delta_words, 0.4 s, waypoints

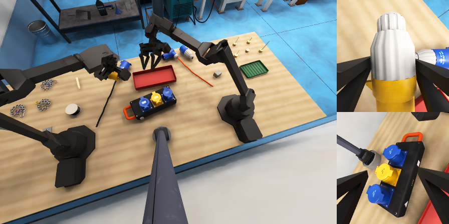R -100 445 411, -19 57 -80, -69 50 52, 66. L -337 499 422, -46 86 23, 40 -3 92, 50. Camera 642, 0 93 36, 100 0 0

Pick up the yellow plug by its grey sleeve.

R left 15 down 8 away 18 tipnear 20 cw 16 tipright 9 L right 77 up 22 near 9 tipnear 8 cw 31 tipleft 3 close 9
